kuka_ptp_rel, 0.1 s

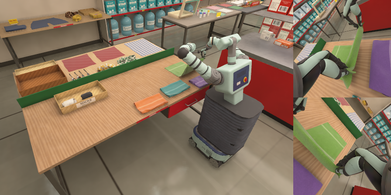R joints 98 60 -46 121 129 -133 127, 488 -119 949, -22 0 -98, 98 1 -22, 1, tips 13 31 105, 19 43 106, 6 45 106. L joints 145 69 -110 117 127 -55 50, 489 78 952, -22 0 -98, -78 60 17, 0, tips 13 -32 104, 18 -41 105, 5 -42 105. Torso joints 110. Base. Camera -550 1367 1814, 62 -45 -64, -58 -81 0

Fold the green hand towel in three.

R: PTP_REL {A1 -1.29, A2 -0.16, A3 0.01, A4 0.70, A5 -0.18, A6 0.18, A7 0.26}
R: GRIP(0.0)
L: PTP_REL {A1 -0.84, A2 -0.22, A3 -0.35, A4 0.65, A5 -0.53, A6 0.81, A7 0.17}
